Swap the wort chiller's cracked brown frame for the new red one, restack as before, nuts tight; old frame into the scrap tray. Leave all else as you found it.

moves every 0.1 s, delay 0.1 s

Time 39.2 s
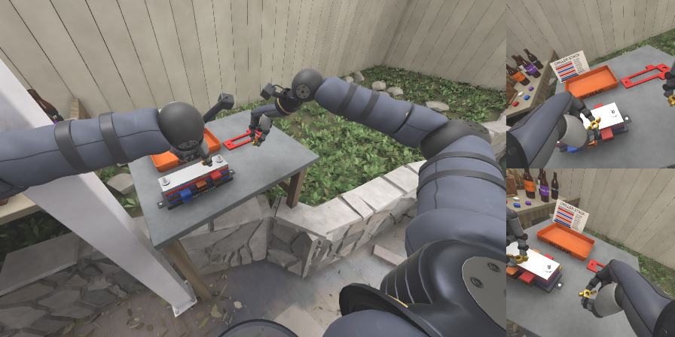C543 R509584378477596483440500580005t515531625i516559626m506544568r490541560l479541554e602553325 L473584353521596520569500428004t516468624i516440625m506456569r490459562l478460556e411538283

R550502518499499500500m500500502l500499502 L552500518501495500500m500500498r500500498e556500523
R549504517t500502499m500500502r500499502l500499502 L550503517500494500500e558501519
R548507516500499499500i500497499m500500502r500499502 L549507517500494500500m500500498r500499498l500500499
R541517513t500504499 L542517514501495500500
R528531510500499500500t501507499i501495499r500501500 L530530510501497500500e535525507
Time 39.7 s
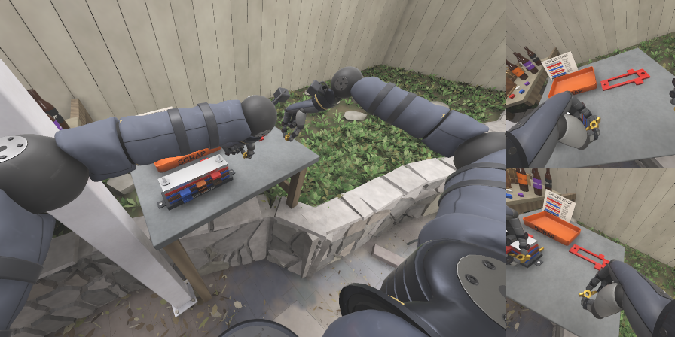C543 R534588387477596482439500579005t515531624i516559626m507544571r490540563l478539556e611554317 L500588363519596522576500435004t515467624i516441625m507456567r490458559l478460554e441541293

R515540506t501508498i501494498m500500498r500501498l501501499 L516539506501498500500e521532505
R505543502i501493498m500500497l500501498 L506543503e508538503
R501539500t500505499i501494498r500500498e501504498 L501539500e501536501
R500530499l500500499e500505500 L499531499e499528499
R499520499 L499522499e500522499
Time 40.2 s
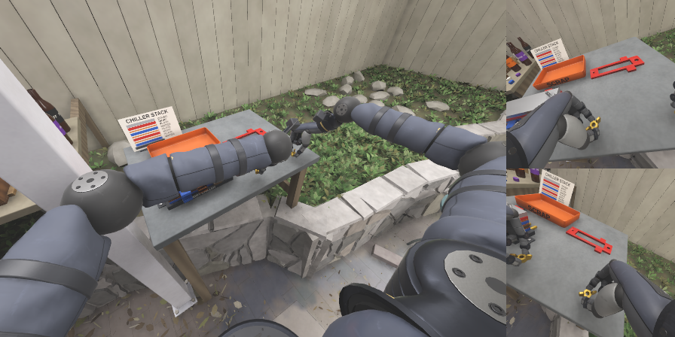C543 R539608389477596482438500579004t515531625i516558626m507544568r490541561l478540555e612557315 L504608364518596523577500436004t515467624i516441625m507456567r490458559l478460554e447558294

R499514499t500505499i500495499 L499514500e501517499
R499507500i500496499 L499508500
R500503500t500504499m500500501r500500501l501500501
Ri500497499
Rt500503499m500500502l500499502
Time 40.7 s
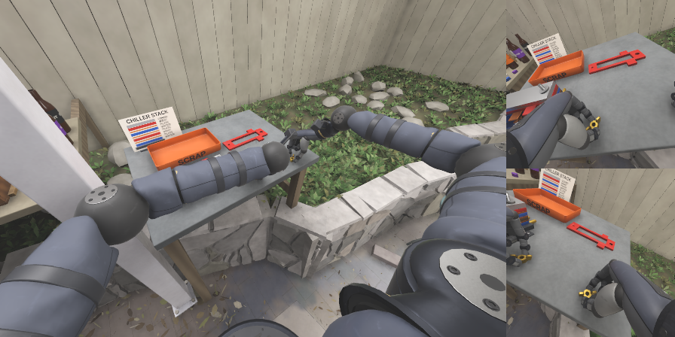C543 R538612389477596482438500579005t515531625i516559626m507544569r490541561l479540556e612558316 L504612365518595523577501436004t516467624i516441625m507456567r490458559l478460554e447563294

Rm500500502r500500502
R500502500t500501500i500499500m500500501r500500501 L500501500t500497499i501503499
R500500500t500501500i500500501m500500499r500500499l500501499 L500500500t501500500i500501500
Rt500499500i500502500 L500499500t500502500i500499500
R500500500t500498500i500503500 Lt500503500i500497500
R500494499t500496500i499505500 L500494500t500504500i500496500
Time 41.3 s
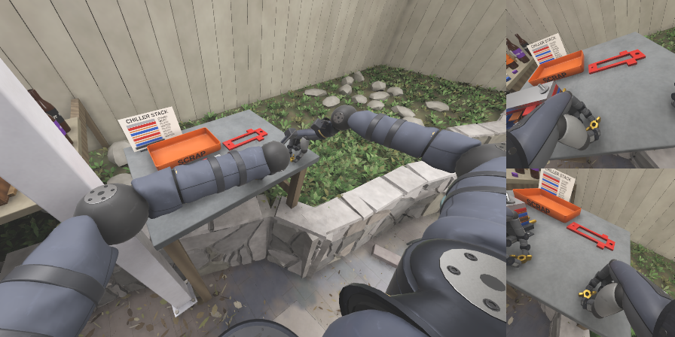C543 R538612389477596482438500579007t515530625i516560626m507544569r490541561l478540555e612558315 L504612364518596523577501436007t516470624i516439625m507456567r490458559l478460554e447563293

R500485499t500492500i499511500m500500501r500500501l501500501 L500485500t499507500i499491500m500500502r500501502l500500501
R499472500t500485500i499517499m500500502r500500502l501499502 L499473499t499515500i499484500r500500502l500500502
R499460500t500480500i500521499m500499503l501499503 L496462499t499522500i499478500m500500502r500500502
R499452500t500482499i500519499m500499503r500500502 L488457496500501500500t500518500i500481500m500500502r500500502l500500502e486475501
R500449500m500500503r499500502l500500502e499495501 L478459492500503500500t500511500m500501505e472467498
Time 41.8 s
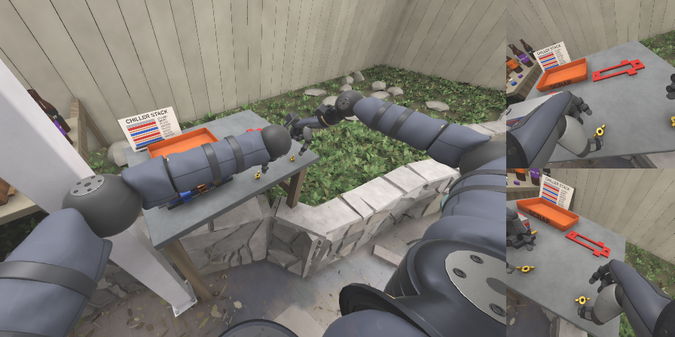C543 R538595389477596482439500579040t515508625i515584625m507543572r491541563l479539558e612556315 L502597363518596523577501436041t515491624i515415626m507456569r490458562l478460556e443555294

R490456496t500496500e495493506 L467468488500504500500r500500502l500500502e460471494
R473471491r500500502e492493509 L457481485500505500500m500500504r500500502e450486490
R458487486500501500500r500499501 L451491483499506500500e446495486
R451500484 L449497482499506500500r500500502l501500501
R449506483501501500500 L450499482500505500500r500501501
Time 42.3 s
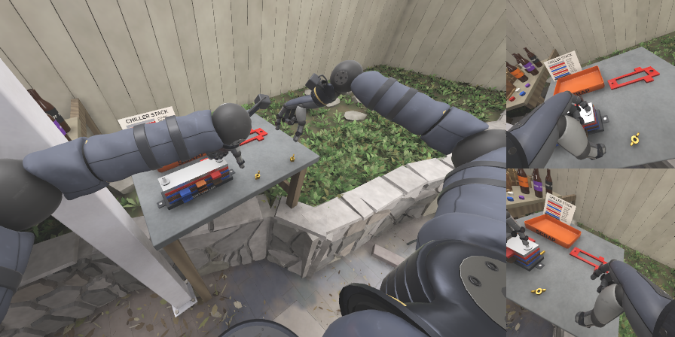C543 R523582383477596482439500580047t515504625i515589625m507543574r490540566l479539559e608553320 L480587355520596521570501429047t515496624i515411626m507456574r490459564l478460558e417547287

R449507482 L451499482500505500500r500501501
R449507482500501500500 L451499482500506500500r500501501l500501501
R449507482500501500500 L450499482500506500500
R449507482500501501500e472498520 L450499483500505500500
R449507482500501501500 L450499483500505500500
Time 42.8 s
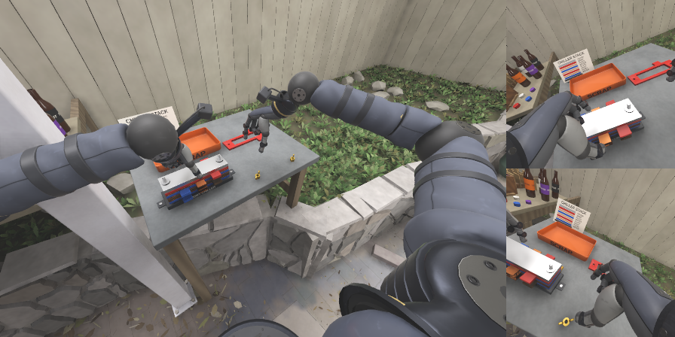C543 R496586374477596483441500581047t515504625i515589625m507543574r490540566l479539559e595554331 L453586345522595520563501422047t515496624i515411626m507456575r490460566l478461560e392550270

R451510483501502500500 L456507484500505500500
R455516485 L466520487499504500500
R467523489 L479530493499503500500
R485530495500500501500 L491533498
R497529499 L499528500500500501500
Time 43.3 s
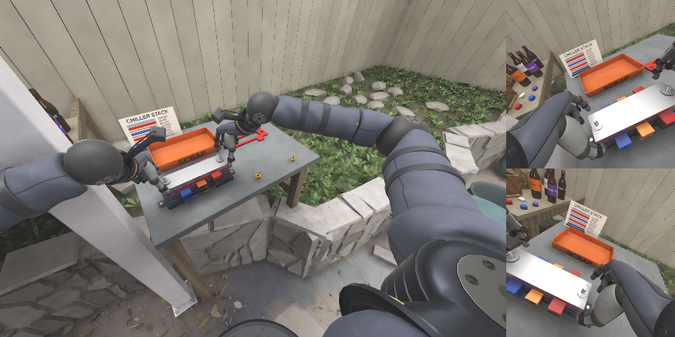C543 R476597367476596484442499581047t515504625i515589625m507543574r490540566l479539559e581558338 L437597340524595518557501418047t515496624i515411626m507456575r490460566l478461560e380558256

R502521500 L502519500
R501511500 L501511499
hold
R500500500
hold
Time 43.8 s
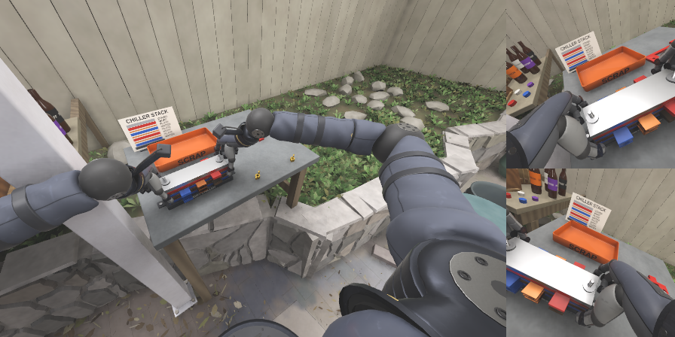C543 R476603367476596484442499581047t515504625i515589625m507543574r490540566l479539559e581561337 L437603339523596518558501418047t515496624i515411626m507456575r490460566l478461560e380561256

hold
hold
L500500500
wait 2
Rt500507500i500490501 Lt500491500i500508500
Rt500510500i500487501 Lt500488500i500511500
Rt500510500i500488500 L500500500t500489500i500511500
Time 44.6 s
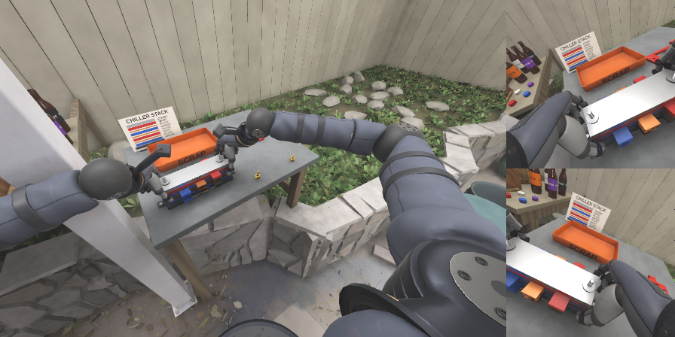C543 R476603367476596484442499581037t515510625i515582626m507543574r490540566l479539559e581561337 L437603339523596518558501418037t515489624i515418626m507456575r490460566l478461560e380561256

Rt500509500i500501500 Lt500501500i500500499
Rt500502499i501496499 Lt501494500i501506500m500500498r500500499l501500499
Rt501508499i502488498m500500498r500501498l500500498 Lt501486499i501513499m500500497r500500497l501500497
Rt501515498i502480497m500500497r500500497 Lt501481498i501518498m500500497
Rt501517498m500500497r500500497l501500497 Lm500500497r500500497l501500497
Rt501519498i502479497m500500497r500500497 Lt501479497i502519497m500500497r500500497l501500497
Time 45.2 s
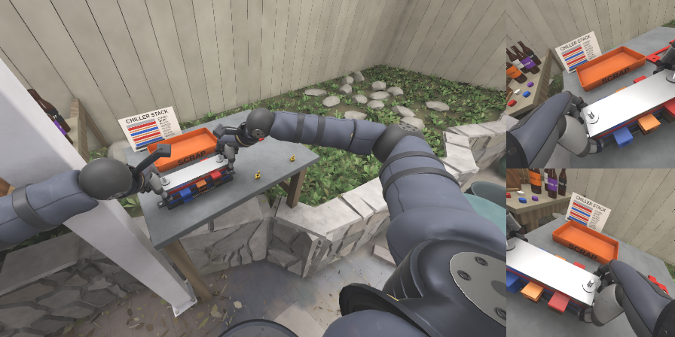C543 R476603367476596484442499582034t515512624i515580625m507544571r490540563l479540557e581561337 L437603339523596518558501418034t515488625i515420625m507456571r490460563l479461556e380561256

Rm500500497r500500497l501501498 Lm500500497
R500497499m500500497r500500497l500500498 L500497500m500500497r500500497l500500498e499494500
R500492499m500500497r500500497l500500498e499492501 L500492500m500500497l500500498
R500483500e499490501 L500483500m500500497r499499497
R500473500t501519497m500500497r500501497l500501498e499488501 L500473499
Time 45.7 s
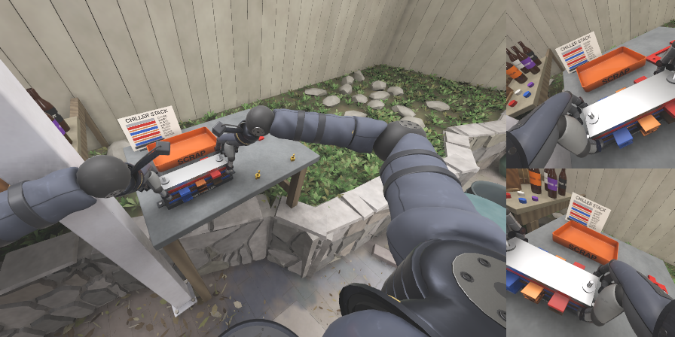C543 R476600367476596484442499582034t515512625i516579626m507544567r490540559l479540554e581558337 L438600339523596517558501418034t514487625i515420626m507456566r490460559l479461553e380558256

R500468499 L500468499m500500497l500499499
R501465499 L500465500
R508469503m500501498r500501499l500501499 L507469504m500499498r500499499l500499499
R519478510 L519478509
R530488515 L530488514
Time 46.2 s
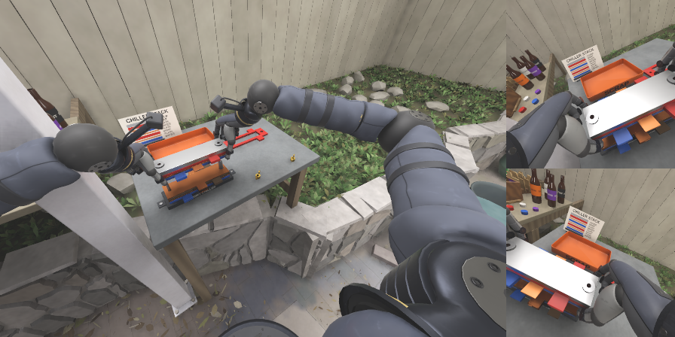C543 R480585369476596484442499582035t516512625i516579626m507545563r490541557l478542552e584553337 L441585342523596518558501418035t514487625i515420626m507455563r490459557l478460552e383551260

R535494518r499502499l500500499 L536494518t503480497r500499499l500499499
R537498519 L537497519e527496529
R536498518 L536498518e528496527
R536498517 L536498518e529496525
R536498518 L536499518e531498524
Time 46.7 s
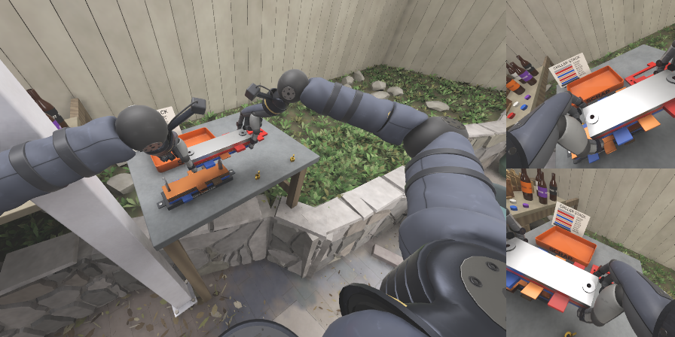C543 R499584379476596484442499582035t515512624i515579626m507545563r489543556l478542551e595554330 L460584352523596518558501418035t515487625i515420626m507455563r490458556l478459551e398549275

R536498518 L536498518e532497522
R536498518 L536498518e534498521
R536498518 L536498517e535498519
R536498518 L536498518e535494516
R536500518 L536499518e537486514
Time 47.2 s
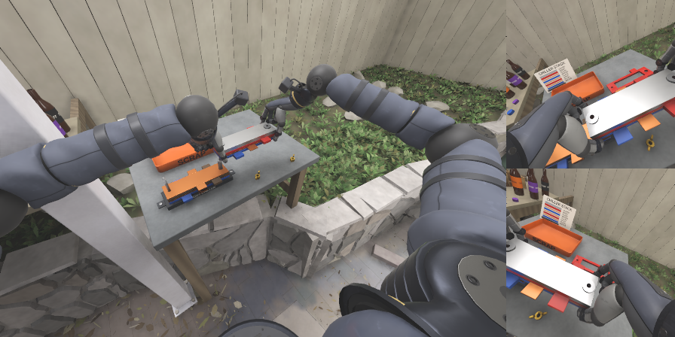C543 R518584390476596484442499582035t515512624i515579626m507545563r489543556l478542551e602554325 L480585362523596517558501418035t515487625i515420626m507455563r490458556l478459551e417547287

R535501518 L535500517e537488512
R533506516 L532506516e536499511
R528515513 L528516514e532510509
R521524510 L521525510501500499500e524516507
R513531506 L513530506e514521504
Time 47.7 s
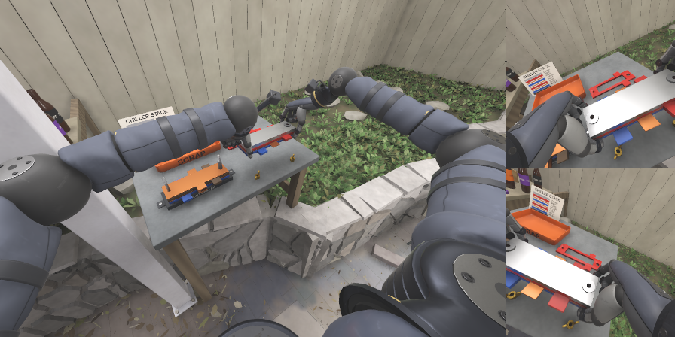C543 R534592398476596484442499582035t515512624i515579626m507545563r489543556l478542551e606556322 L496592371523596518558501418035t515487625i515420626m507455563r490458556l478459551e434549292

R506529502t502520497i501480496 L506529502
R501523500 L501523500
R499513499 L499514499
R499504499 L499505498
hold
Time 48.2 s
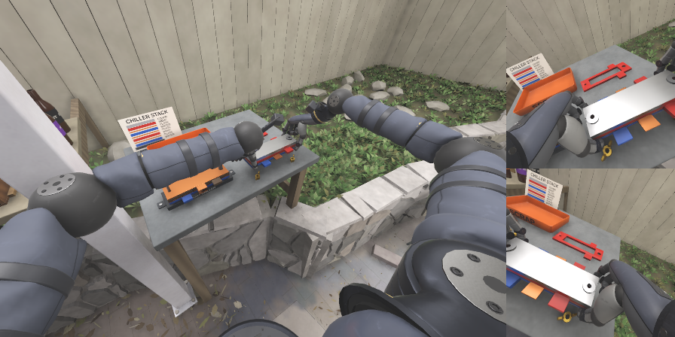C543 R536604399476596484442499581035t515512624i514579625m507545563r489543556l478542551e606559321 L497604372524595518558501418035t515487625i515420626m507455563r490458556l478459551e436556292

R500497498
hold
hold
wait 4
R499496498 L499497498
hold
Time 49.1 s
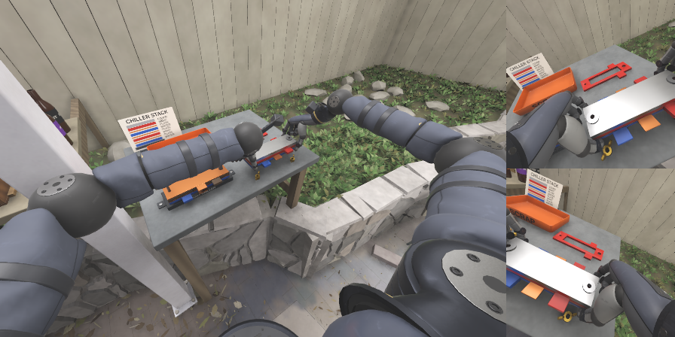C543 R536603399476596484442499581035t515512624i514579625m507545563r489543556l478542551e606559321 L497604372524595518558501418035t515487625i515420626m507455563r490458556l478459551e436556292

hold
hold
R504499492 L503498492
R507500485 L507499484
R510500480500501500500 L509500479
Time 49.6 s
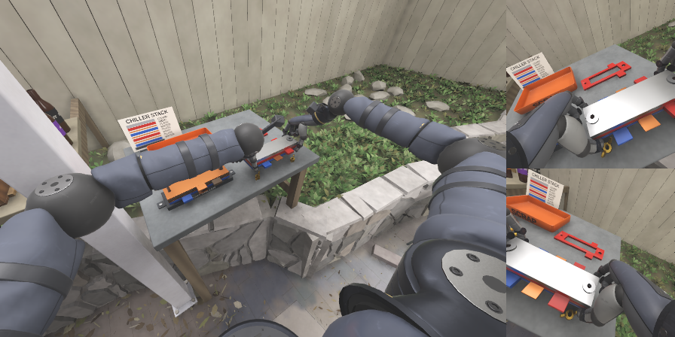C543 R537604396476596484442499581035t515512624i514579625m507545563r489543556l478542551e609558318 L499604369524595518558501418035t515487625i515420626m507455563r490458556l478459551e435556292

R510500479 L509501479
R507506484 L507506484e499500500
R504510491 L504510490
R502509496 L502510496
R501505498 L500506498
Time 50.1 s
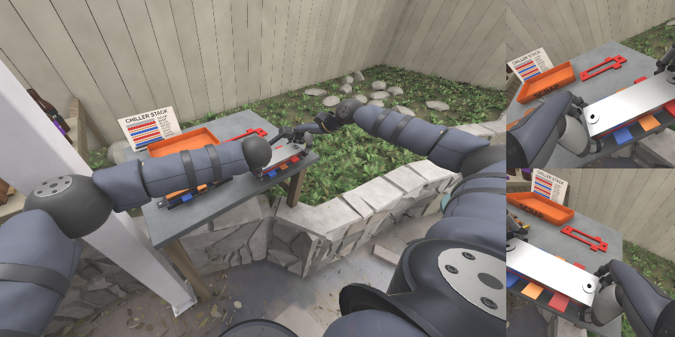C543 R541607389476596484443499582035t515512624i514579625m507545563r489543556l478542551e614558313 L502607362524595518558501418035t515487625i515420626m507455563r490458556l478459551e435557292

R500502499 L500502499
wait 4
Rt500510499i501490499 L499499499t501490499i500510499
Rt501500500i500499500 L499498499t500501500i500501500
Rt500499500i500502500 Lt500501500i500498500
R500497499t500498500i500503500 L500497499t500502500i500497500
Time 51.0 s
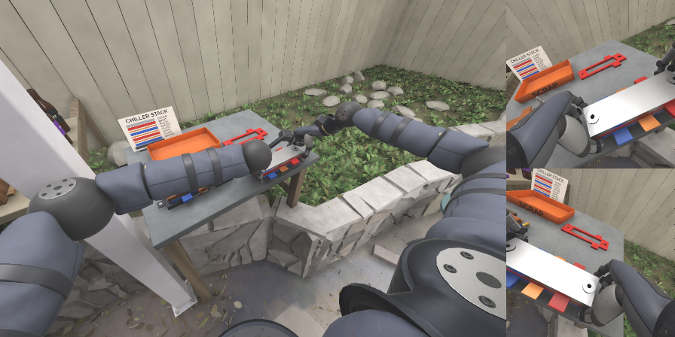C543 R541608390476596484443499582037t515510624i514580625m507545563r489543556l478542551e614558313 L502608362524595518558501418037t515489625i515419626m507455563r490458556l478459551e435558292

R499491499t500497500i500503500 L500490499t500503500i500496500
R498484499t500493500i500508500m500499503r500499502l500499501 L500481499t500507500i500493500m500501503r500501502l500501501
R494476497t500495500m500500506r501496504l501497503 L498469499m500501507r500503503l501502505
R488472495i501505500m500500506r500499505l501498505e499498501 L494459498m500502507r500501506l500501504e494477499
R475475491m500500506r500499503e494494507 L484458494t500501500m500500506r500500504l500501503e483476495
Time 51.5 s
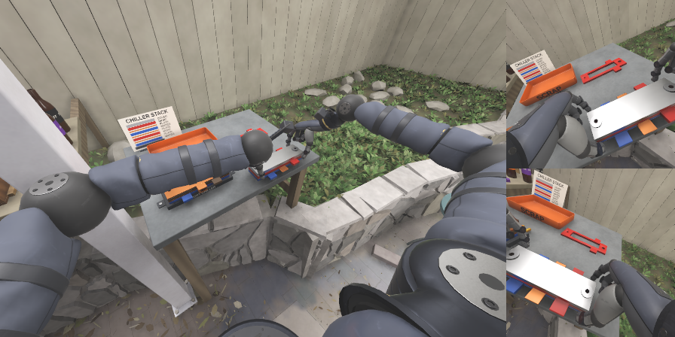C543 R539600389476596484443499582047t515504624i514588625m507544567r490540559l478539553e613557314 L501598362524595518558501418047t515496625i515411626m507456568r490460559l478460554e433552292

R465483488t500501500m499499505r500501504 L473464490m500500505r500501503l500500503e474479493
R459491486t500501500r500501504l500501503 L461478487r500500502
R457499485m500500502r500501503 L454490485r500500502l500499503
R457501485r500500502l501500502 L452498484r500500502l501500502
R457501485m500500501 L452502483r500500502
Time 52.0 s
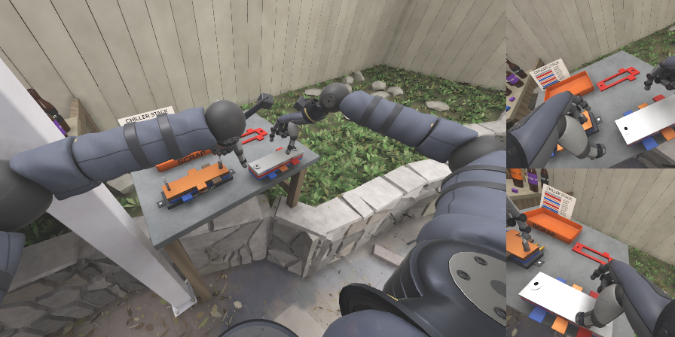C543 R519594382476596484443499582047t515504624i515589625m506543573r490542564l478540558e607556321 L483585356524595519558502418047t515496625i515411626m507457574r490460564l478460558e413547285

R458500485r500499501l500500501e481499517 L451504483499500501500r500500502e457502476
R458500485l500500501e479498517 L451504483l500501501e459501473
R457500485r500499501 L451503483e459502469
R457501485 L451504483e462503467
R457501485 L452504483
